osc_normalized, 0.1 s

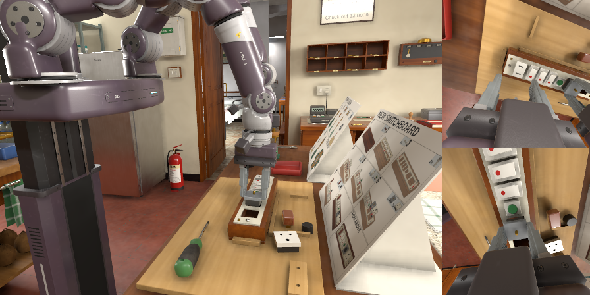R 451 -19 86, -5 -4 -100, 100 -2 -5, 41. L 452 151 142, 0 0 -100, 12 -99 0, 55. Base. Camera 551 -662 363, -26 93 -24, 96 26 -3

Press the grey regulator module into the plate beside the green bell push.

[0.004, 0.006, -0.006, 0.005, -0.007, 0.007, 0.35, 0.000, 0.000, 0.000, 0.000, 0.000, 0.000, -0.17, 0.000, 0.000, 0.000]
